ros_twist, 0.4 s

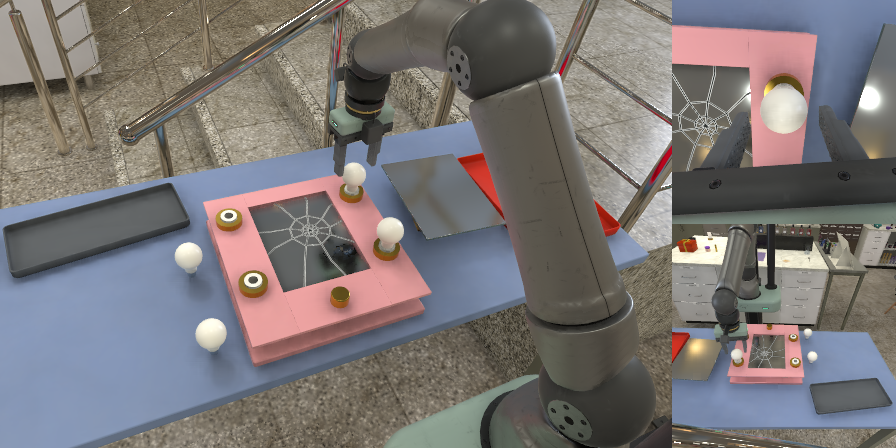R 600 14 1007, 0 0 -100, 11 -99 0, 63. Base. Camera -72 414 1626, 62 -34 -71, -41 -91 8

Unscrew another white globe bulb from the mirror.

twist: {linear: {x: 0.000, y: 0.002, z: -0.102}, angular: {x: -0.02, y: -0.02, z: -0.09}}
gripper: {position: 0.042}
cmd_vel: {linear: {x: 0.000, y: 0.000}, angular: {z: 0.000}}
